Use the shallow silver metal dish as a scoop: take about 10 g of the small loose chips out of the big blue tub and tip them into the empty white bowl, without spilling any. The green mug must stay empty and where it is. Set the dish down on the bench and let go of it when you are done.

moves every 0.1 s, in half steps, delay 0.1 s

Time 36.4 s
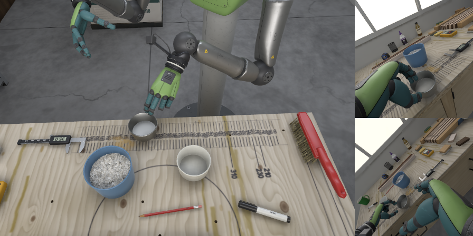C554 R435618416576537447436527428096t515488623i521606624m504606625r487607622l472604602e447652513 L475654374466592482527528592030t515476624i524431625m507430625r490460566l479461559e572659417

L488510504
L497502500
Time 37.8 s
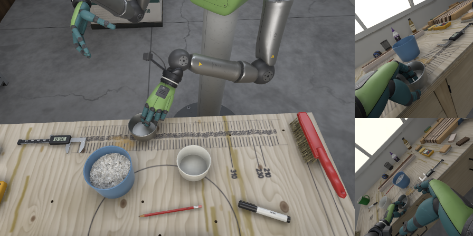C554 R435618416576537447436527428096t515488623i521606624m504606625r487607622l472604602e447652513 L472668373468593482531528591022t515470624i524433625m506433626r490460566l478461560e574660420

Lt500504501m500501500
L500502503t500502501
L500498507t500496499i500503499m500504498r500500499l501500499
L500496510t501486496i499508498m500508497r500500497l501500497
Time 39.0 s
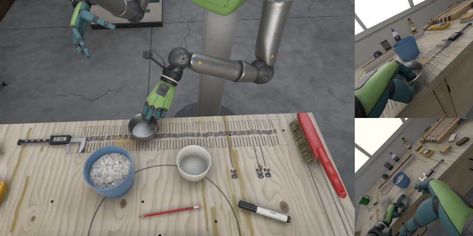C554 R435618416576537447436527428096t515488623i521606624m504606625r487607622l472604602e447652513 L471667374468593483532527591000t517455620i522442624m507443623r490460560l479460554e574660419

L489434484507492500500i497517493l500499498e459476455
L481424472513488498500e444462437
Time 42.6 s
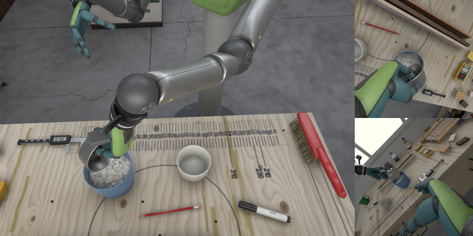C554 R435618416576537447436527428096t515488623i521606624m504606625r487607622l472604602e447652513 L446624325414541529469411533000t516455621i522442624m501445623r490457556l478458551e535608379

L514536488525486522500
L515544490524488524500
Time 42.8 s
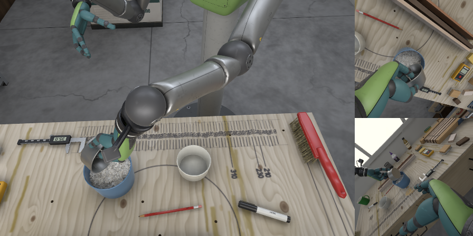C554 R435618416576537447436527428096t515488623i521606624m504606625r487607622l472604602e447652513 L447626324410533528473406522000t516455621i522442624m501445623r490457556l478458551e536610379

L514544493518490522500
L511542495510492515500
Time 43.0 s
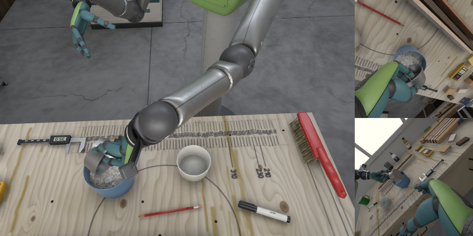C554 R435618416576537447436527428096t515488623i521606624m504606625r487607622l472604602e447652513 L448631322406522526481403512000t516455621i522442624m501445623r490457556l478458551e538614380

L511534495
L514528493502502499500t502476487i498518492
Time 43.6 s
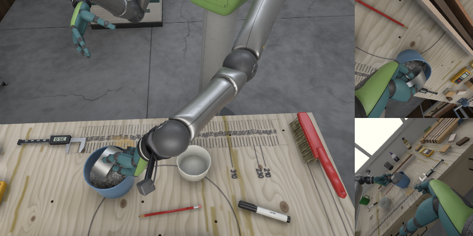C554 R435618416576537447436527428096t515488623i521606624m504606625r487607622l472604602e447652513 L451639320405520524481402510000t516456621i521442625m501446623r490457556l478458551e541618381

L495504506479502466500
L495502506476504466500
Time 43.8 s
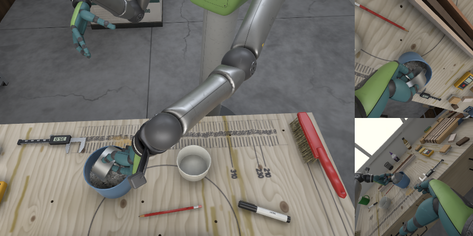C554 R435618416576537447436527428096t515488623i521606624m504606625r487607622l472604602e447652513 L451639321408532524472405516000t517456621i522442625m501446623r490457556l478458551e539616380

L490500507474508467500t495474486i494517492
L485500510474512469500
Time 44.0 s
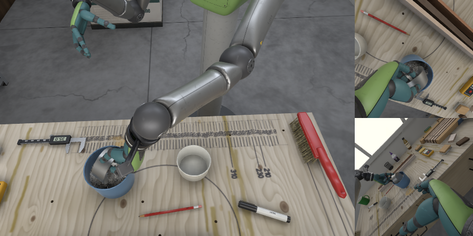C554 R435618416576537447436527428096t515488623i521606624m504606625r487607622l472604602e447652513 L450639322413544522461411524000t521457622i528443624m501447623r490457556l478458551e537614380

L484500511474512469500
L485502513474512469500
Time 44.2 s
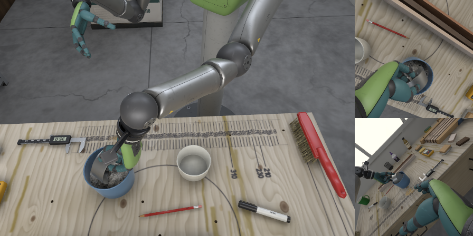C554 R435618416576537447436527428096t515488623i521606624m504606625r487607622l472604602e447652513 L449639323419554521454418534000t519457622i525442625m501447623r490457556l478458551e535611381

L483502514474514469500i496518491m504514491
L483502514474514469500
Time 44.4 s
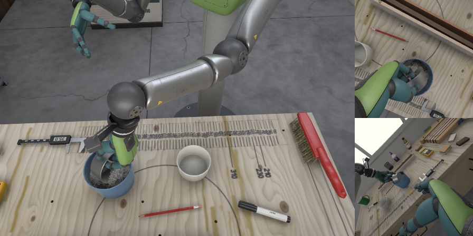C554 R435618416576537447436527428096t515488623i521606624m504606625r487607622l472604602e447652513 L447639324426564519448426543000t519457622i524442625m501447623r490457556l478458551e532609381

L486502515473512472500t495473485i497519491
L487504516473512472500m502513492
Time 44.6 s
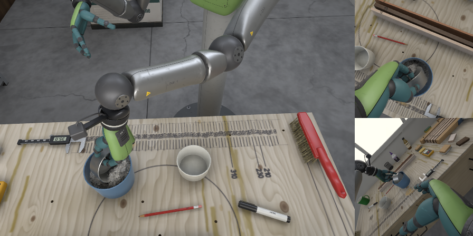C554 R435618416576537447436527428096t515488623i521606624m504606625r487607622l472604602e447652513 L445640325433573516443436552000t518456621i521442624m503447623r490457556l478458551e529607383

L489504515473512472500e482490510
L488504514472512473500t495475486
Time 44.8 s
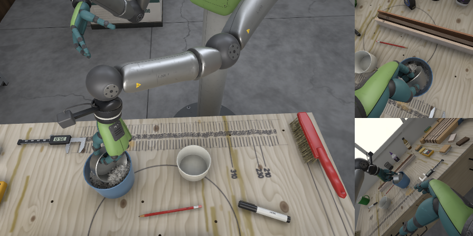C554 R435618416576537447436527428096t515488623i521606624m504606625r487607622l472604602e447652513 L444640327441580512440447560000t518456621i523442624m503446623r490457556l478458551e527606384

L489506512471512476500
L490506514471514476500m503515491
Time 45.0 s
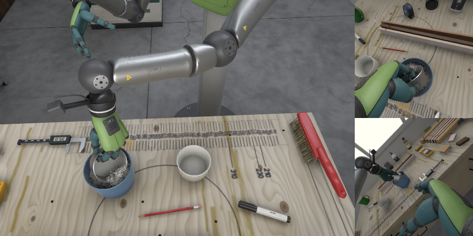C554 R435618416576537447436527428096t515488623i521606624m504606625r487607622l472604602e447652513 L443641328450586506438460568000t517457621i524443624m502446623r490457556l478458551e525605385

L493502515473516475500
L495496513474516477500
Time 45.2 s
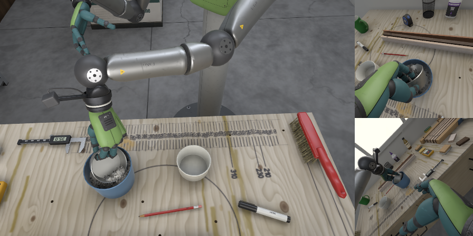C554 R435618416576537447436527428096t515488623i521606624m504606625r487607622l472604602e447652513 L443642330458591498439473575000t517457621i524443624m502446623r490457556l478458551e524606386

L498490514474518479500t496473485m500513492
L498484514474518479500
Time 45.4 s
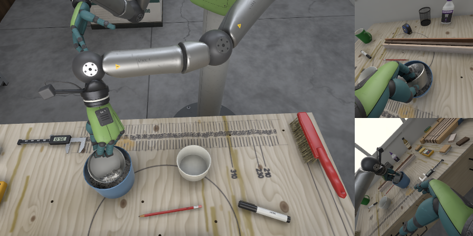C554 R435618416576537447436527428096t515488623i521606624m504606625r487607622l472604602e447652513 L442642331466594492442486580000t516457621i524444624m506445624r490457556l478458551e523606387

L501480512474518479500
L501476512475520481500
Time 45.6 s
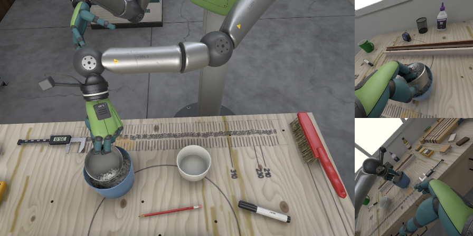C554 R435618416576537447436527428096t515488623i521606624m504606625r487607622l472604602e447652513 L443640332472595484447499585000t515456621i524444624m506444624r490457556l478458551e523608387

L504474509475522481500t499474486i496516492
L506470508476524483500e525500480
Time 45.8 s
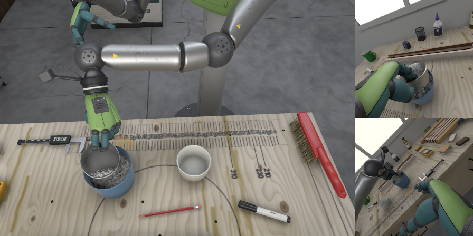C554 R435618416576537447436527428096t515488623i521606624m504606625r487607622l472604602e447652513 L443638333478595477454510588000t514456621i524445624m506443624r490457556l478458551e525608387

L527472511485524489500e549506466
L559476515498522497500
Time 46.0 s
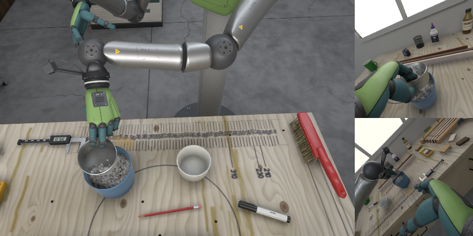C554 R435618416576537447436527428096t515488623i521606624m504606625r487607622l472604602e447652513 L443635334482594470463521590000t514456621i524445624m506443624r490457556l478458551e527609385

L583484518508518501500
L590488518512512504500
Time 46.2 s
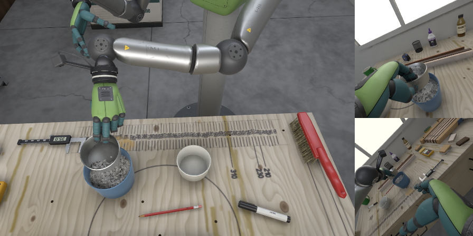C554 R435618416576537447436527428096t515488623i521606624m504606625r487607622l472604602e447652513 L449632335481593470471524593000t514456621i524445624m506443624r490457556l478458551e535611380

L590488518513510505500t501474486m499516490
L589490516515508504500e593516477
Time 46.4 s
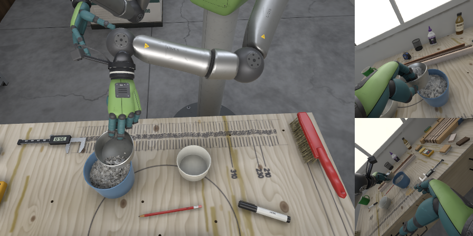C554 R435618416576537447436527428096t515488623i521606624m504606625r487607622l472604602e447652513 L459630337478594474475520595000t514456621i524445624m506443624r490457556l478458551e546614376

L589492516519506506500e591512480
L587492517523506508500t502475486m497513492e590512489
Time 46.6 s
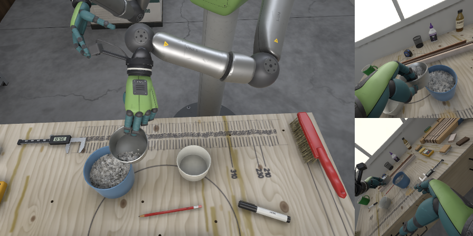C554 R435618416576537447436527428096t515488623i521606624m504606625r487607622l472604602e447652513 L468629339475595480478515596000t514456621i524445624m508444624r490457556l478458551e556616374

L587496517528504509500e589514494
L588502514532502512500t503475487m496514493
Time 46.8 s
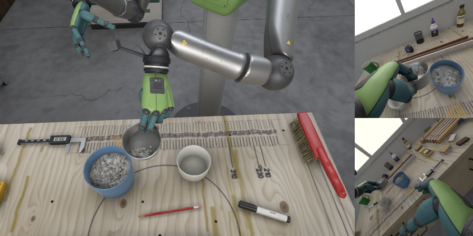C554 R435618416576537447436527428096t515488623i521606624m504606625r487607622l472604602e447652513 L478628341472595487480507598000t513456621i524446623m509443624r490457556l478458551e566617372

L580508513535502512500
L570510510538500513500t505475487m497516492
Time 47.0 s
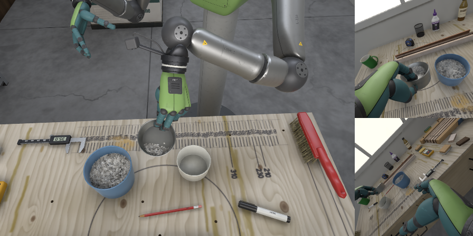C554 R435618416576537447436527428096t515488623i521606624m504606625r487607622l472604602e447652513 L487628343468595499481495598000t513456621i524446623m508443624r490457556l478458551e575619372

L558514506538498510500m498517490
L549518505537498511500
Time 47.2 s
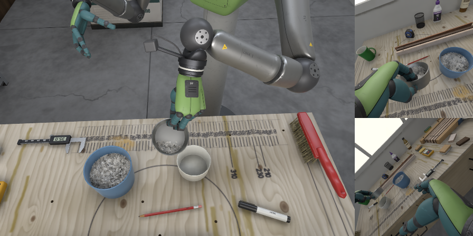C554 R435618416576537447436527428096t515488623i521606624m504606625r487607622l472604602e447652513 L494630345464592512482481597000t513456621i524446623m507443624r490457556l478458551e583620373

L538516503531498510500
L527512501523498506500t508474486m502519488
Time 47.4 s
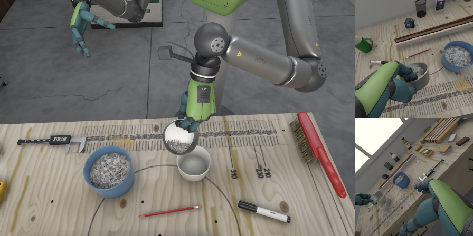C554 R435618416576537447436527428096t515488623i521606624m504606625r487607622l472604602e447652513 L500631346460589524483467593000t512456621i524445623m503443624r490457556l478458551e588622375

L512506499514498502500t509473485m503519488
L504502499
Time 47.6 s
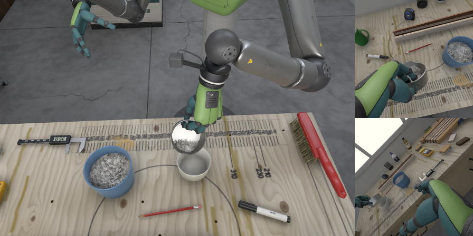C554 R435618416576537447436527428096t515488623i521606624m504606625r487607622l472604602e447652513 L503632347458585532483458589000t512457621i524445623m502444624r490457556l478458551e591623376

Lm500516490
Lt507473485m498514491
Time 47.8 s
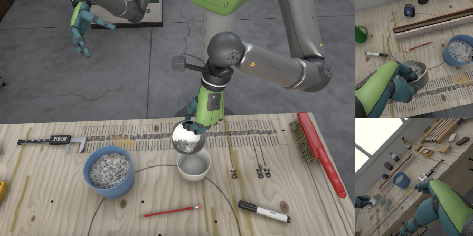C554 R435618416576537447436527428096t515488623i521606624m504606625r487607622l472604602e447652513 L503633347457584534483456588000t513456621i524445624m507444624r490457556l478458551e591623376

hold
Lt508472485m502518489
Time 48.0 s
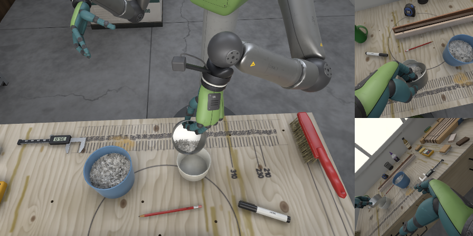C554 R435618416576537447436527428096t515488623i521606624m504606625r487607622l472604602e447652513 L503633347457584533483456588000t513457621i524445624m503444624r490457556l478458551e591623376

L500500500t509471484m504518488
hold
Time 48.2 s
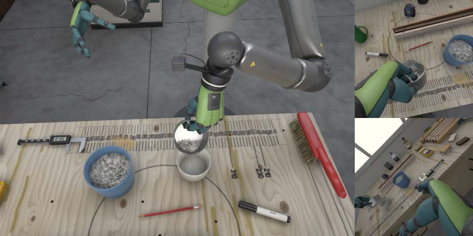C554 R435618416576537447436527428096t515488623i521606624m504606625r487607622l472604602e447652513 L503633347457584533483456588000t513457622i524445624m502445623r490457556l478458551e591623376

Lt508472484i496516492m500515491
hold
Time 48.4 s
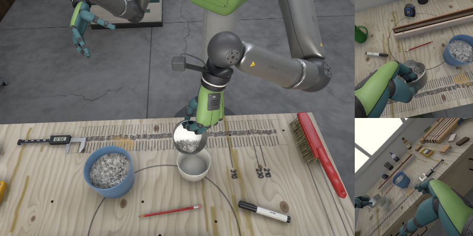C554 R435618416576537447436527428096t515488623i521606624m504606625r487607622l472604602e447652513 L503633347457584533483456588000t514457622i524445624m505445623r490457556l478458551e591623376

Lm499514492
Lm497511494
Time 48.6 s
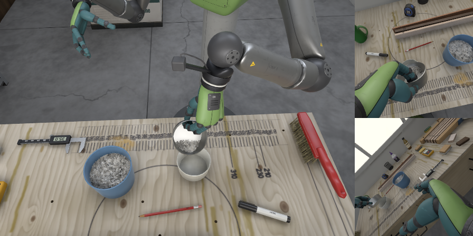C554 R435618416576537447436527428096t515488623i521606624m504606625r487607622l472604602e447652513 L503633347457584533483456588000t515457621i523444624m509445623r490457556l478458551e591623376

hold
hold
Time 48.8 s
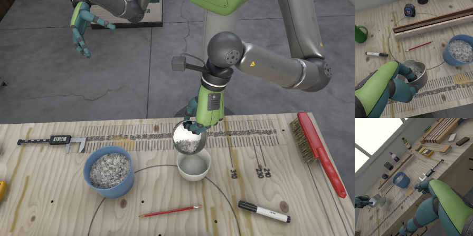C554 R435618416576537447436527428096t515488623i521606624m504606625r487607622l472604602e447652513 L503633347457584533483456588000t516456621i523444624m509445623r490457556l478458551e591623376

Lm497512493
hold
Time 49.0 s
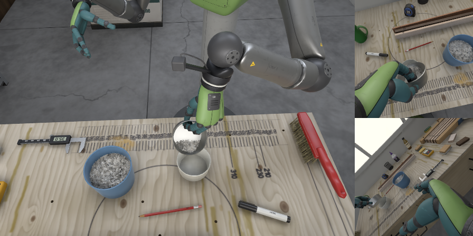C554 R435618416576537447436527428096t515488623i521606624m504606625r487607622l472604602e447652513 L503633347457584533483456588000t515456621i523444624m508445623r490457556l478458551e591623376

hold
hold
